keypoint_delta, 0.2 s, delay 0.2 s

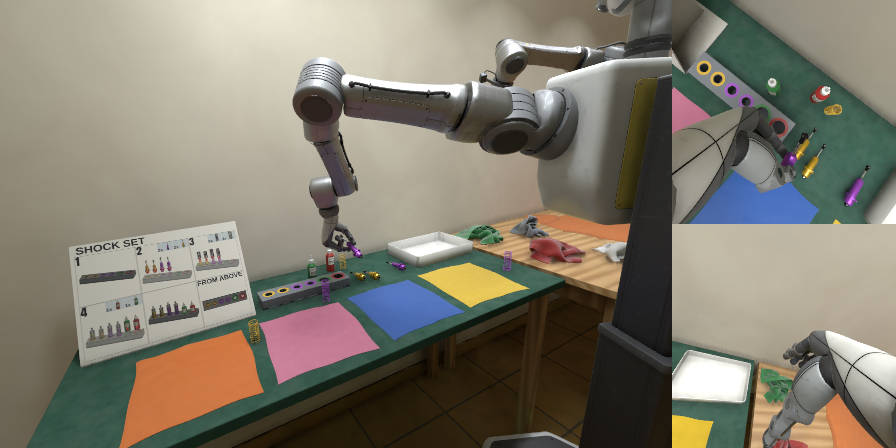R 531 -16 1130, 0 100 0, -6 0 100, 104, tips 9 -10 133, 25 112 135, 7 113 135, -11 113 131. L 27 338 987, 72 64 25, 66 -75 1, 4, tips 16 -35 134, 17 -63 135, 7 -49 68, -12 -46 60. Base. Camera 482, -1 25 97, 100 6 0

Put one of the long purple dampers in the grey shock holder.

R500500500500500500500500500 L451497454485498537488489544t502480493i503519493m500500500r500500500 B500500500
